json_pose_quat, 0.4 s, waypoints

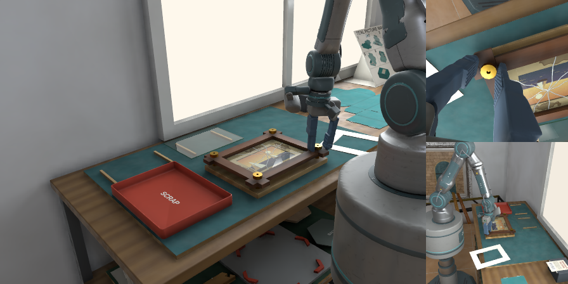R 383 -35 71, 2 6 -100, 37 93 6, 32. Base. Camera -416 672 557, 83 -39 -40, -45 -89 -6
{"arm": {"position": [0.383, -0.035, 0.071], "rotation": [0.002, 0.188, 0.982, 0.030], "gripper": 0.032}, "base": [0.000, 0.000, 0.000]}

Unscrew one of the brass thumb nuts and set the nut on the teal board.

{"arm": {"position": [0.391, -0.044, 0.071], "rotation": [0.020, 0.606, 0.795, 0.020]}}
